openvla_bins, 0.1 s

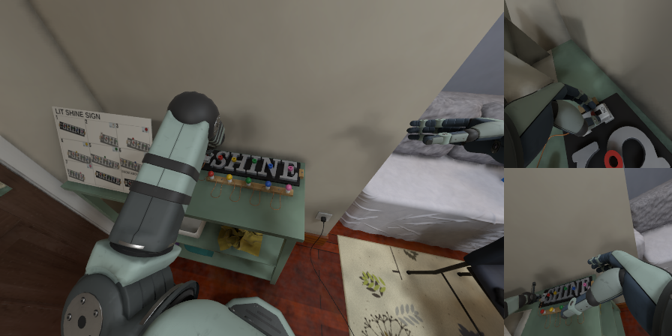R 304 -64 300, -85 -9 51, 50 -42 76, 81, tips 13 -10 103, 18 89 104, 3 90 105, -11 90 102. L -211 -64 786, 18 32 93, 98 6 -20, 14, tips 12 -26 103, 19 -51 104, 6 -55 104, -8 -36 48. Base. Camera 558, 0 -69 -72

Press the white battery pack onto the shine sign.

128 128 128 128 128 128 255 128 128 128 128 128 128 128 128 128 128 128 128 128 127 126 128 128 128 1 128 128 128 128 128 128 128 128 128 128 128 128 128 128 128
